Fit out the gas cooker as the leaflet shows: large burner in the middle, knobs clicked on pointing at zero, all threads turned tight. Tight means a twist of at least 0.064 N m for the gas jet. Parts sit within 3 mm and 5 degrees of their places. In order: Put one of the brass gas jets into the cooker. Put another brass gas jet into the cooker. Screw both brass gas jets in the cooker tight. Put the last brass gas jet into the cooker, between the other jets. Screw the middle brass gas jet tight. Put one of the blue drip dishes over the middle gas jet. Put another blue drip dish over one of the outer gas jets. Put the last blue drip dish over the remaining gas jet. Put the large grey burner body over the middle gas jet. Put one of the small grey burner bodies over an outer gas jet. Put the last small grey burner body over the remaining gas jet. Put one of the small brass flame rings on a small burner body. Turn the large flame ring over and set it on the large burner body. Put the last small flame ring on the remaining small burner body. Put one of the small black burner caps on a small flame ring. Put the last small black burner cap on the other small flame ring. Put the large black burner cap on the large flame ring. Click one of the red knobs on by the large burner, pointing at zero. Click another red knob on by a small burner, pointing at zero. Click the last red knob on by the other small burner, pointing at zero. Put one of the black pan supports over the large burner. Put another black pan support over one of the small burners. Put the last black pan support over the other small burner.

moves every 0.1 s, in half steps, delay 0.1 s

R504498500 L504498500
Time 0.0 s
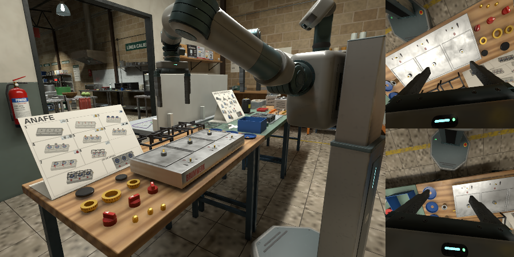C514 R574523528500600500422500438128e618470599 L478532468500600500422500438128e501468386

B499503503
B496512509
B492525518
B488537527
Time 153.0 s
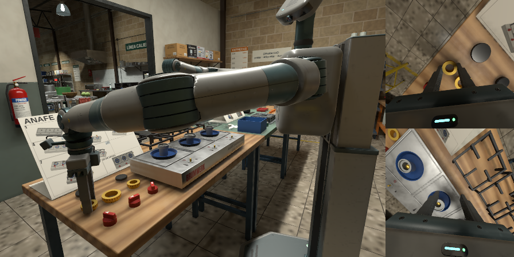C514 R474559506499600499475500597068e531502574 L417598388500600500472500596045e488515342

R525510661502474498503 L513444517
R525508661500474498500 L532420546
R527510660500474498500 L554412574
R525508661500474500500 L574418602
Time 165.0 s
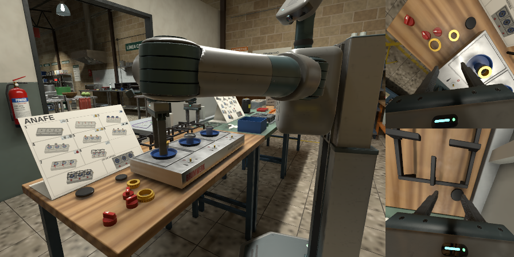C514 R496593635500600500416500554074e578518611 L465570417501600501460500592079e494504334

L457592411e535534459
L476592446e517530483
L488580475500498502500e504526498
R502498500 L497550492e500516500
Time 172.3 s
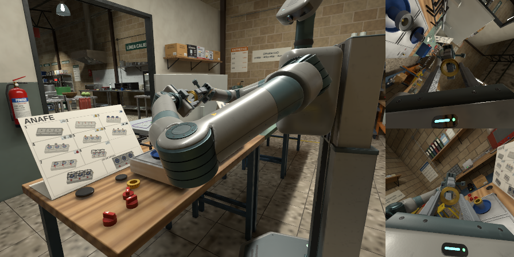C514 R496526481466500406434572524059e576536607 L496525483534500594433430524059e496539339

R502498500500500500490
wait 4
L504498500500500500521
hold
hold
hold
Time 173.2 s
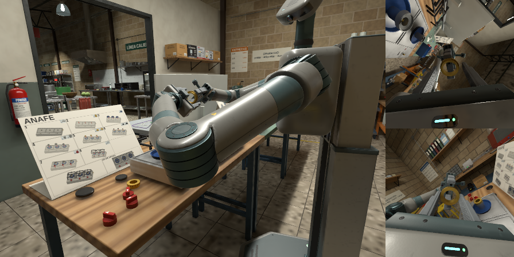C514 R496526481467501406434572524059e575536607 L496525483534500594433430524080e496539339

L497498486
L489498463e525522480
R507498511 L473502432494498500500e539518463
R515498535 L456510401484494501500
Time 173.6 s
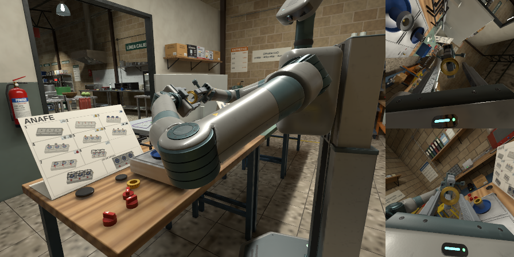C514 R496526482467501406434572524059e576536607 L495525480534500594433430524080e500541335

R514504549512500497500e536478523 L441518386470490500500
R504514548533500489500e514428525 L431526387456486501500
R493528537553500484500e483390517 L425534392444484500497
R483544517569500479500e450376500 L417546394432482501500
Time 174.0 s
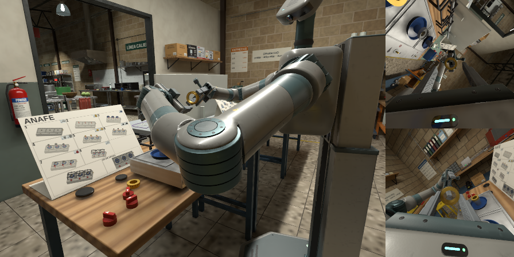C514 R497527489467512406437571531059e579527611 L484529461528519594432435533080e507529323

R480554504574500476500e422372476 L412556397424478500500
R481558493578502474500 L410562403420476500500
R486558495580502476500 L411570409418474502496
R490558501580502476500 L413578417418476502500
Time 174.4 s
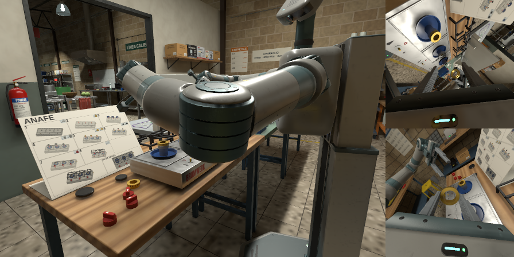C514 R494537489473555421447560560059e565504605 L468539444516558580427453549073e505517323

R494558506580502476500 L416586422418476502500
R499556510578502476500 L420598430418476502500
R501556512578500476500e398394372 L427610436418476502496
R503560514578500476500 L435624443420476504500e431496586
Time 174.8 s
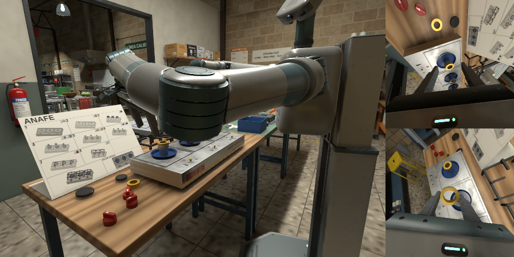C514 R492548490485589457456533583059e546484588 L453555430506589545420477555069e495514333

R505562514574500476500 L444634452426478504500
R507562509557500481500 L459638465440484503500
R506556506537500489500 L474630478458490503500
R506538504 L489610491
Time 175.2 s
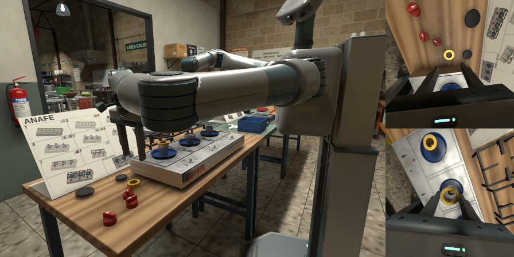C514 R492559492498600496459503591059e532476567 L442578422501600507413498550069e486517346

L498582500490498503500
L502546502
hold
hold
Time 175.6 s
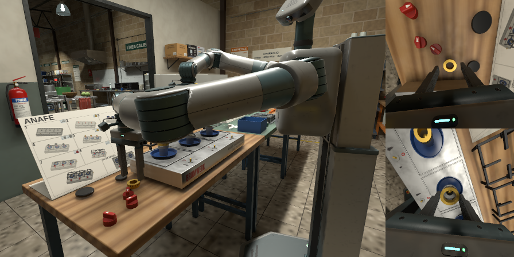C514 R493563493499600501459499591059e531476566 L441592421500600500413500549069e485522348

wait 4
L502496502
R502496502
hold
L502496502
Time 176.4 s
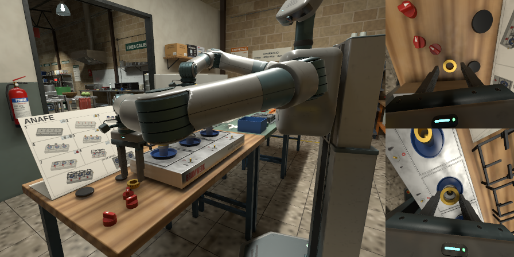C514 R493563492500600500459500591059e531476566 L441592421500600500413500549069e485522348

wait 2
R504500502
R504512502
R504526502
R504530502
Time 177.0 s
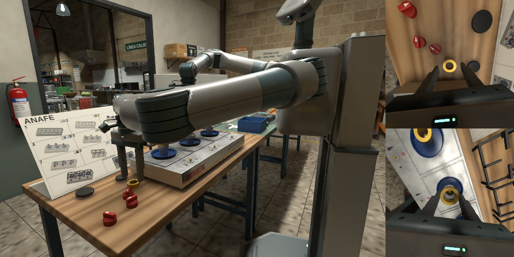C514 R493564493500600500459500591059e531477566 L441592421500600500413500549069e485522349

R502528502
R502522502
R502518502
hold
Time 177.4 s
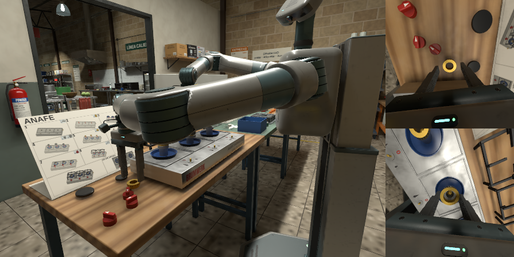C514 R493569493500600500459500591059e530480566 L441592421500600500413500549069e485522349

R504504500
hold
hold
hold
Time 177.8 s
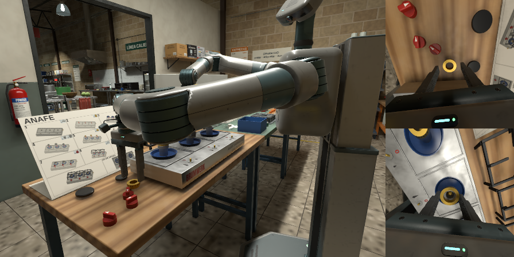C514 R493570493500600501459499591059e530481566 L441592421500600500413500549069e485522349

R502498502500500500520
hold
hold
hold
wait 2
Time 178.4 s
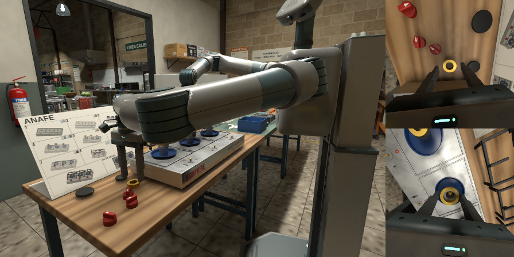C514 R493570493500600501459499591079e530481566 L441592421500600500413500549069e485522349

R502494502 L502500502
R502474506500498500500 L504510502
R501450518 L504522502
R500434552500494500500e533466540 L504528502
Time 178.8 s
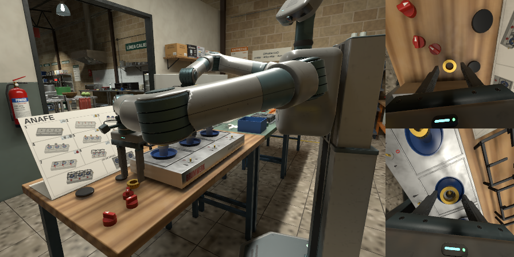C514 R493567494500600501458499591079e531479567 L441594421500600500413500549069e486523349

R499434590500492500497e549472564 L504528504
R496456627500488500500e563490587 L504518504
R496482647500486500500e570510597 L504508504500500500460
R494500657500484500500e574524597 L502500502500500500460
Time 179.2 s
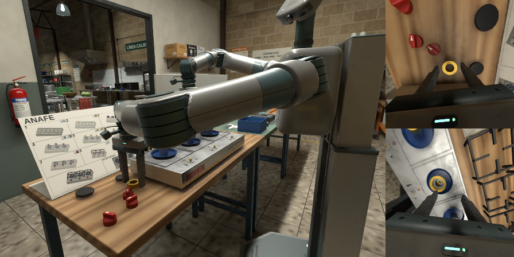C514 R492559509500600500453499588076e538475576 L442598422500600500413500549069e486524349

R496508659500484500500e573528589 L502498500500500500460
R496510659502484500500 L502498500500500500490
R495510661502484500500 L502498500500500500490
R495512661502484500497 L502498500500500500490
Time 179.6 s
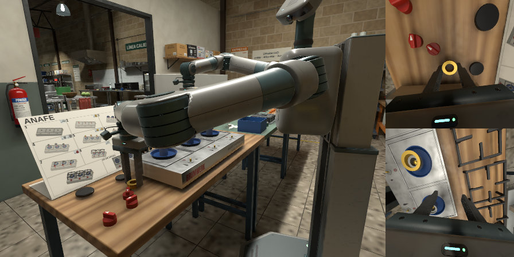C514 R492560540500600500443500582076e556481596 L442598422500600500413500549046e486524349

R495512661502484500500 L502492500
R494512659502484500500e560526547 L502470500
R494510659502484500500e555522540 L502438500
R496510659502484500500e547522532 L502402500
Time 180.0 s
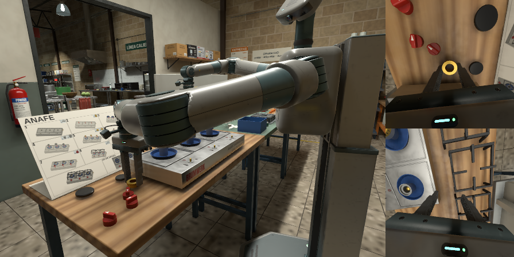C514 R491563568500600500436500576073e568486605 L442594422500600500413500549046e486523349

R496510659500484502500e538524527 L502380502
R494510659500484502497 L509368511
R494512659502484502500 L518370525
R494512659502484500500 L538386555
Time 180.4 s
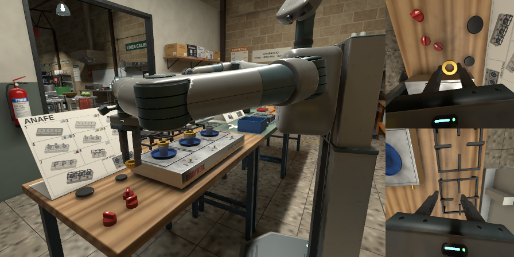C514 R491565597500600499428500570070e575490609 L443573423500600500413500549046e484514349

R494512659502484500500 L559410584e468460557
R492514657502484500500 L577440610e462472575
R492520651502484502500 L586464628e459478588
R494546629502486502500 L593484635
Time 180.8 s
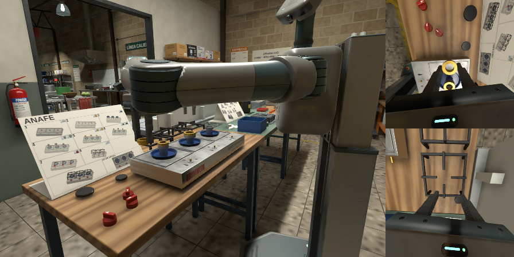C514 R490568624501600499422501562070e574494610 L455560440500600500413500549046e479508360

R494572603504490502497 L593492637
R497596566504492502500 L595498637
R497602538 L595498639
R499594514 L597498639
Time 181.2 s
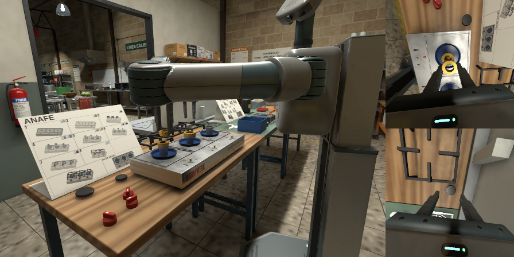C514 R490583639500600499419501558067e569504608 L471560464500600499413500549046e473507381

R498576502 L597496639
R500546496 L597496637e492490649
Re489512493 L595496637
L595496635
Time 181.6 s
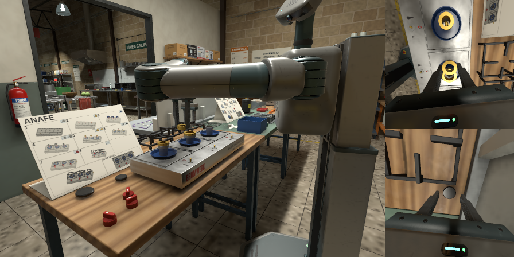C514 R490593640500600500418500558067e568509607 L489560489500600499413500549046e471506407

L595496635
L595498637
L595498637
L593498633
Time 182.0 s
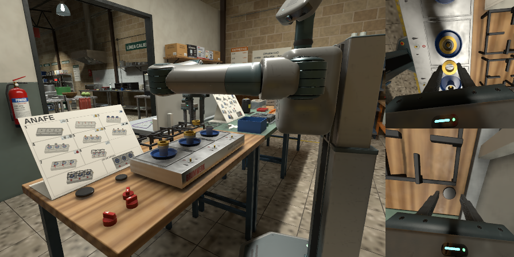C514 R490593640500600500418500558067e568508607 L506560513500600499413501549046e477504434

L586500622
L566510593
L545520563
L522518530
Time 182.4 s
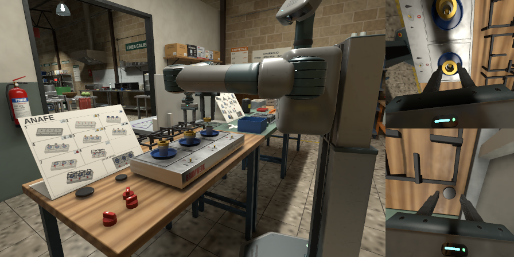C514 R490593640500600500418500558067e568508607 L519561531500600499413501549046e485505454

hold
hold
hold
L502498498
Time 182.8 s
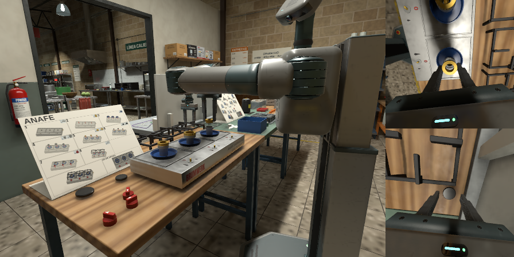C514 R490593640500600500418500558067e568508607 L520563532500600500413500549046e486506455

hold
hold
R502496496 L500498494
R502496494
L500498494
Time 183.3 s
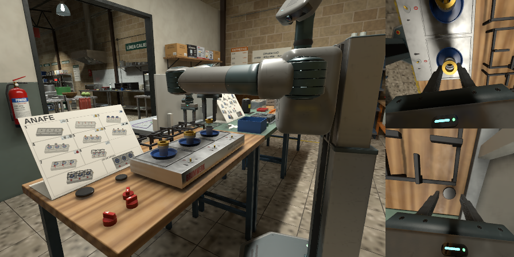C514 R490593640500600500418500558067e568508607 L520563532500600500413500549046e486506455

hold
L502498496
hold
hold
L502512498
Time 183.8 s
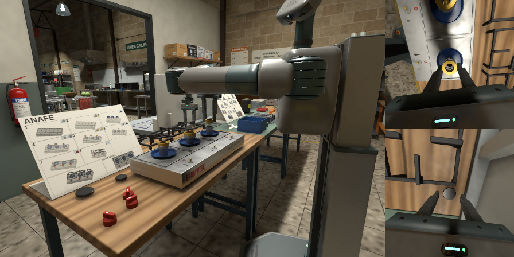C514 R490593639500600500418500558067e568508607 L520563532500600500413500549046e486506455

L502526498
L502532498
L500526498
L500520498
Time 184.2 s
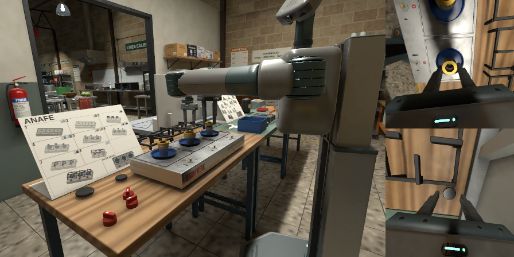C514 R490593639500600500418500558067e568508607 L520568532500600500413500549046e486509455

L502518498
L502512498
hold
hold
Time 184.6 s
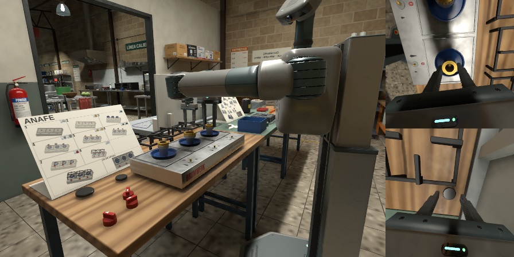C514 R490593639500600500418500558067e568508607 L520571532500600500413500549046e486511454

hold
L502500498500500500520
hold
hold
hold
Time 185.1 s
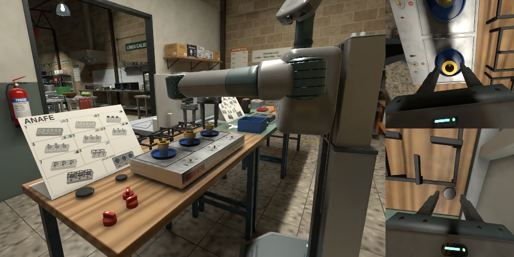C514 R490593639500600500418500558067e568508607 L520571532500600500413500549066e486511455

L500484494
L493458489
L476436470
L451428444e471452440
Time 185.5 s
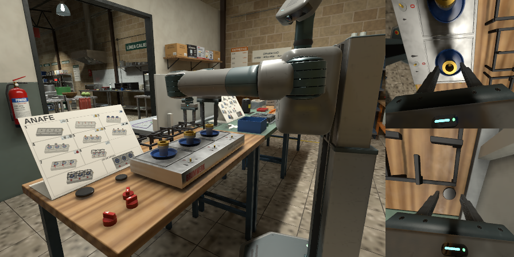C514 R490593639500600500418500558067e568508607 L519567531500600500413500549066e486510454

L425442414e461466413
Re489502493 L403464393e455486387
L394486382e456504373
L390502376e461512365
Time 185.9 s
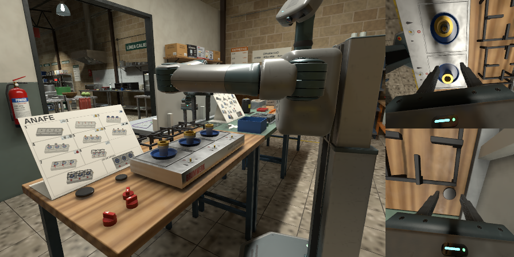C514 R490593639500600500418500558067e568508607 L502558515500600500413500549066e477504434

L390508376e469514364
L388508376e479514365
L388508376e486512373
L388508376e492514376
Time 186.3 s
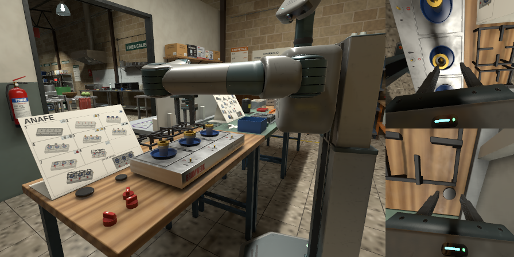C514 R490593639500600500418500558067e568508607 L482560494501600500413500549066e472506410

L388506376e499510382
L390508374e505508389
L390508374e510506397
L388506376e513504407
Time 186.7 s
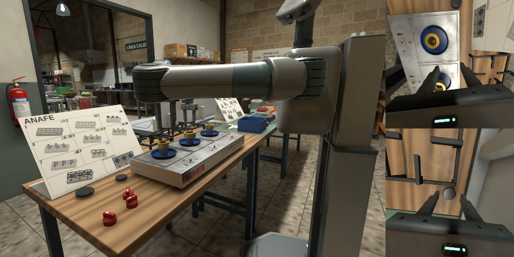C514 R490593639500600500418500558067e568508607 L461561473501600500413501549066e472507389

L388508376e515506417
L388508376e516508426
L390514378e517508434
L394522382e514510449
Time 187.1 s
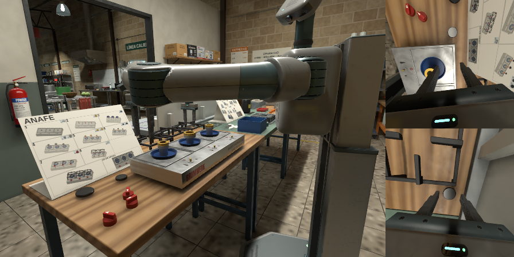C514 R490593639500600500418500558067e568508607 L441563452501600500413501549066e474508375

L407546395e511520463
L427576419e512534471
L454600447
L474614470
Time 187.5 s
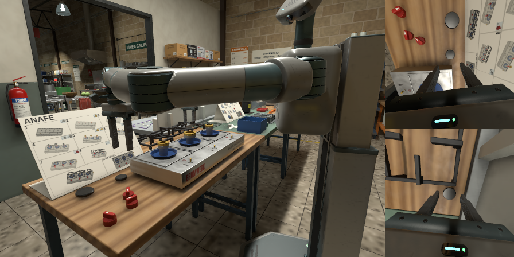C514 R490593639500600500418500558067e568508607 L426574437501600500413501549066e476513368

L489608487
L498592494
L502564498
L504534500
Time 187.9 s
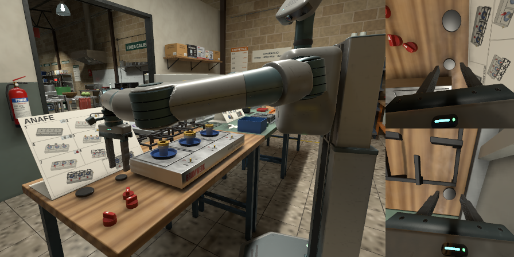C514 R490593639500600500418500558067e568508607 L425592435501600500413501549066e477521368

hold
L502502500
hold
hold
R502508498 L502510498
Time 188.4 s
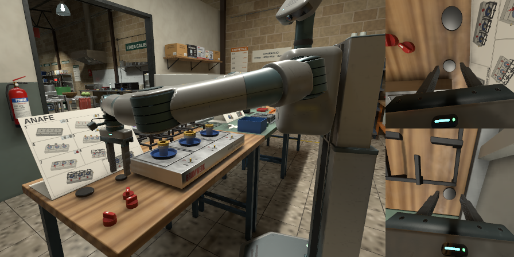C514 R490593639500600500418500558067e568508607 L425593436500600500413500549066e477522368

R504520498 L504520498
R504526498 L504526500
R504526498 L504524500
R502516496 L504516500
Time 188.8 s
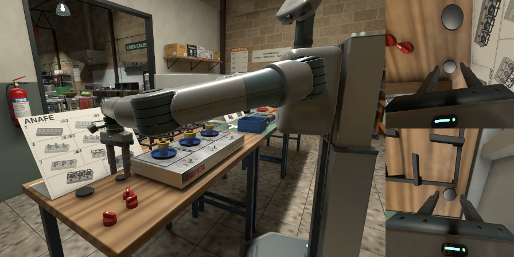C514 R490596639500600500418500558067e567510607 L425597436500600500413500549066e477524368

R502506498500500500460 L504508498500500500460
R502498498500500500460 L502502498500500500460
R502496498500500500460 L502498498500500500460
R502498498500500500490 L502498498500500502490
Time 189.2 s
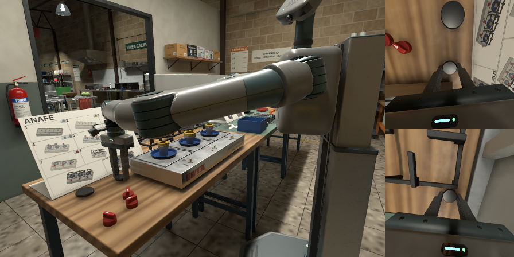C514 R490598639500600500418500558044e567511607 L425598436500600500413500549044e477525368

R502492498500500500490 L502494498500500502490
R502470498500500500490 L502474498500500500490
R502440498 L502446500
R504404494 L508414503e494454500
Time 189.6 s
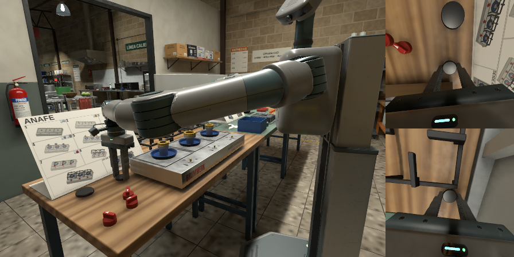C514 R490596639500600500418500558044e568509607 L425597435500600500413500549044e477523368

R509382485 L519392507
R515376459 L537382515
R523386430 L558386526
R534410397 L581396536
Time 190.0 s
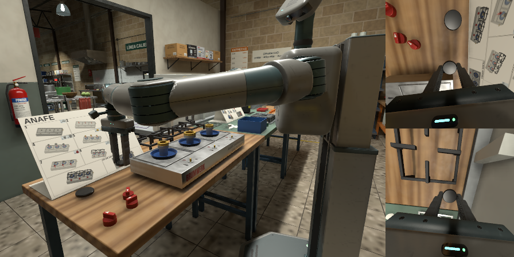C514 R491577635499600501418499558044e574498610 L429579437500600500413500549044e477514366

R540434372e547456516 L600408544
R547456354 L614420551
R550470346 L623430557
R552478341 L623442557
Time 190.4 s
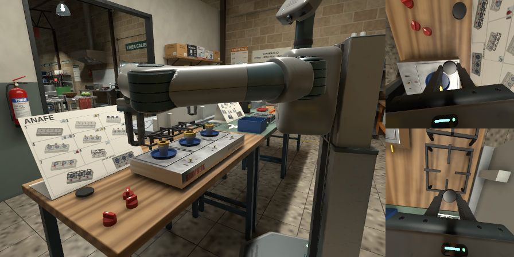C514 R497566613499600501418498558044e584491613 L446563445499600500413499549044e477508367

R552482339 L614458551e490480529
R550482340 L583492538e492492525
R549482338 L552520522
R549480338e473474484 L523528508
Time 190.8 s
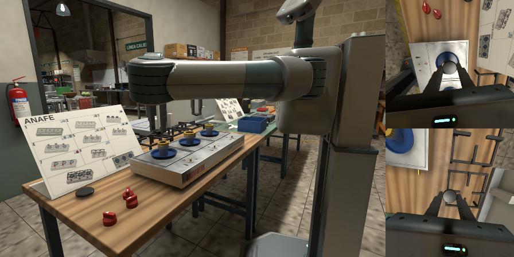C514 R505562586499600501418499558044e585488613 L464557453499600499413500549044e475506370

R549482338e462470479 L508518501
R551482337e450468472
R552482339e439470465
R550482344e430470457
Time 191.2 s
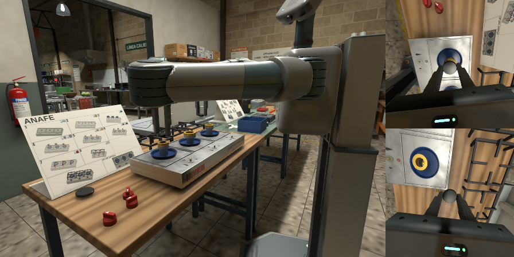C514 R511560562499600501418499558044e580484610 L466561453500600500413501549044e475507370

R547486354e426470452
R537502385
R526518422
R515520459
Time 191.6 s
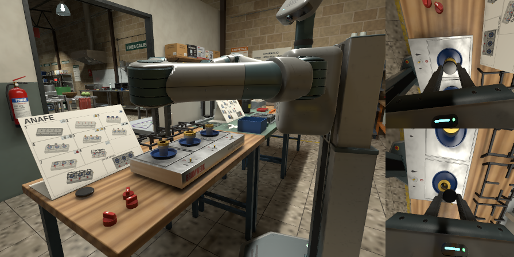C514 R519558535499600501418499558044e567479602 L466561453500600500413500549044e475507370

R507512483
hold
hold
hold
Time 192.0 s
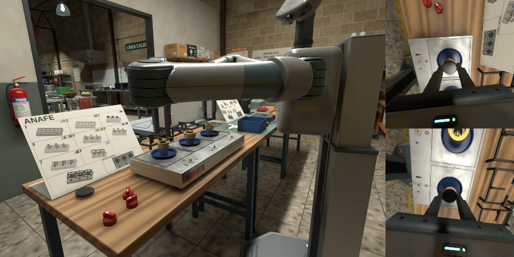C514 R520560532500600500418500558044e565479602 L466561453500600500413500549044e475507370

hold
hold
hold
R502500502
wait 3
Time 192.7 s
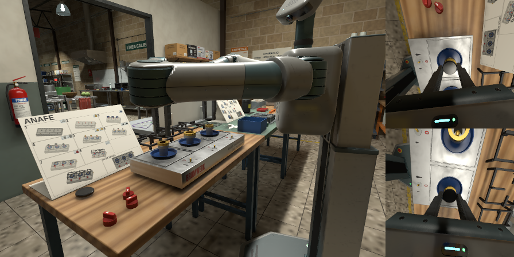C514 R520561532500600500418500558044e566480602 L466561453500600500413500549044e475507370

R502512498 L502512500
R502526498 L502524500
R502530498 L502530500
R502526500 L502526500
R502520500 L502520500
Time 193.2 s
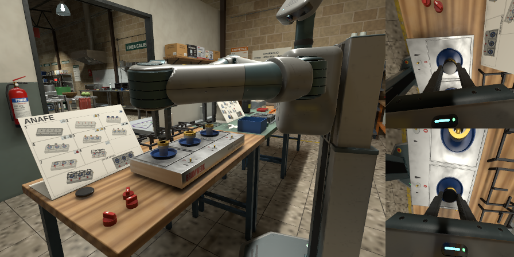C514 R519565532500600500419500558044e564482602 L466565453500600499413501549044e475510370

R504518500 L502518500
R502512500
hold
hold
